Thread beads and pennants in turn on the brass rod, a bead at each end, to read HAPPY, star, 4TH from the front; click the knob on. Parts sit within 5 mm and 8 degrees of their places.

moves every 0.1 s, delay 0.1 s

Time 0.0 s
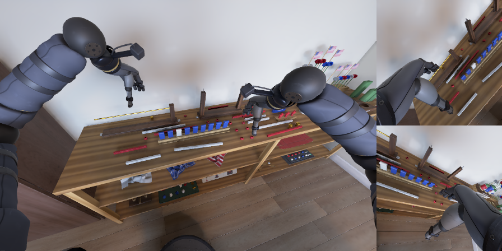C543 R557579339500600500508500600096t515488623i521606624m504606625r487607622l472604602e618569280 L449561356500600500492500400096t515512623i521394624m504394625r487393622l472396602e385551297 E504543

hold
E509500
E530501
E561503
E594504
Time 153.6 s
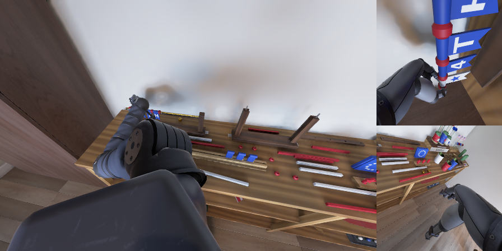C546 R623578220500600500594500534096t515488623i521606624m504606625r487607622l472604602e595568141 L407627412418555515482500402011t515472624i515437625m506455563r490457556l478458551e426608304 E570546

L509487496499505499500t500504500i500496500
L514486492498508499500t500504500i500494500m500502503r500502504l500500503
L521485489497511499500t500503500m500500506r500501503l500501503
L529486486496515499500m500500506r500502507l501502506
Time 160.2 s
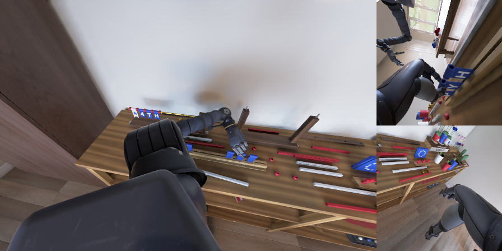C546 R623578220500600500594500534096t515488623i521606624m504606625r487607622l472604602e595568141 L567642335559574468520525595005t515468624i516440625m507456568r490460561l479461555e477610343 E570546

L500499500
L500496500
L500492500m500500499r499499499l500499499
L500489500
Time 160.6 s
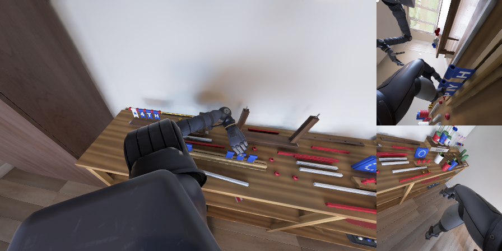C546 R623578220500600500594500534096t515488623i521606624m504606625r487607622l472604602e594568141 L567640335559574468520525595005t515468624i516440625m507456566r490459559l479460553e477610343 E570546

L499485501
L498479502500498500500
L496474504499495500500
L494472507499492500500
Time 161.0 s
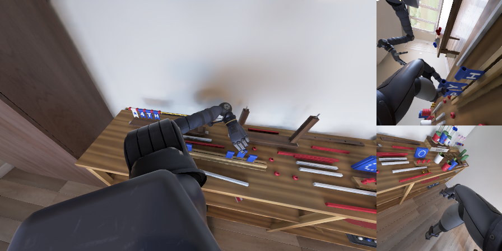C546 R623578220500600500594500534096t515488623i521606624m504606625r487607622l472604602e594568141 L566631337560574470516526595005t515468624i516440625m507456566r490459559l478459553e474608345 E570546

L490472511499488500500
L486474514499484500500
L481478517499479501500
L475482520499476501500
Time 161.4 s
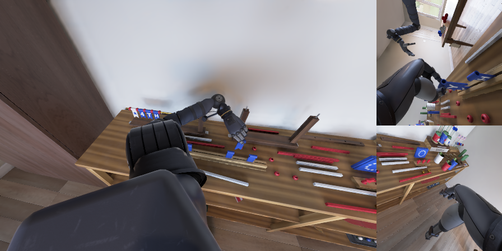C546 R623578220500600500594500534096t515488623i521606624m504606625r487607622l472604602e594568141 L561620343565574484492527596005t515468624i516440625m507456566r490459559l478459553e461604344 E570546

L469488522499473502500
L464494523499471503500
L458498524499471504500
L454500524499472505500
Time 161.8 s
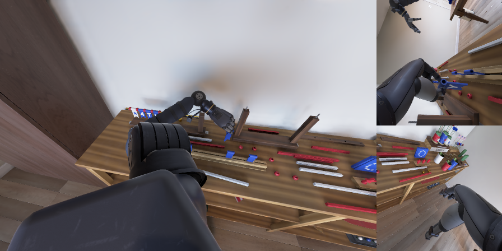C546 R623578220500600500594500534096t515488623i521606624m504606625r487607622l472604602e595568141 L545617355563577511452527583005t515468624i516440625m507456566r490459559l478459553e442606332 E570546

L450501523500473506500e463498463
L447502521500473507500t502494498
L444501520500474507500
L443500520500475507500
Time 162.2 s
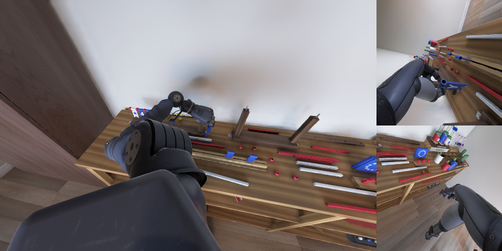C546 R623578220500600500594500534096t515488623i521606624m504606625r487607622l472604602e595568141 L524617364548582531423522560005t516468624i516440625m507456566r490459559l478459553e430605319 E570546

L442500519501476507500
L442499518501477508500e486498466
L442499517501477508500e494504469
L442499517501477507500e494502472
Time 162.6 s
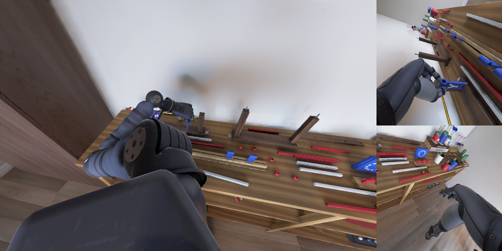C546 R623578220500600500594500534096t515488623i521606624m504606625r487607622l472604602e595568141 L494617374521586547403511524005t516468624i516440625m507456566r490459559l478459553e421604299 E570546

L441498517501477506500e499506477
L441498517501476506500e503508481
L442498517501475506500e500502485
L441498518501475506500e496496489
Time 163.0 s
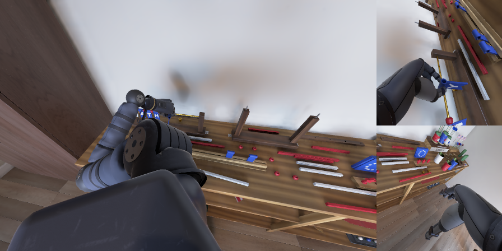C546 R623578220500600500594500534096t515488623i521606624m504606625r487607622l472604602e595568141 L466615382495586551401502487005t516468624i516440625m507456566r490459559l478459553e420605290 E570546

L441498519501475506500e495494493
L442497519501475505500e497496499
L443498521501475505500e506507507
L443499523501475505500t499494499e508508513
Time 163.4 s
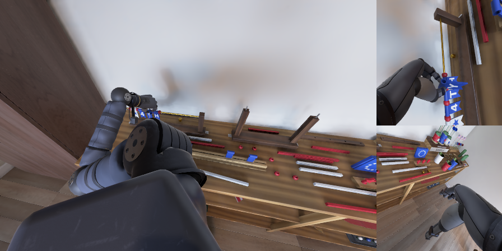C546 R623578220500600500594500534096t515488623i521606624m504606625r487607622l472604602e595568141 L439614391470584546413496450005t516468624i516440625m507456566r490459559l478459553e420605290 E570546

L444500524501475505500e503501515
L444501526501474504500
L445504527501474504500
L448508527501475505500
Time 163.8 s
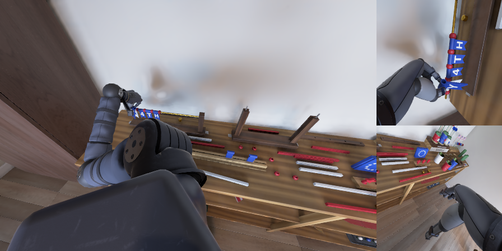C546 R623578220500600500594500534096t515488623i521606624m504606625r487607622l472604602e595568141 L412614401450581530440492421005t515468624i516440625m507456566r490459559l478459553e420604297 E570546

L454513527502477504500
L462516526502479504500
L470517522501482503500
L477517518500486503500
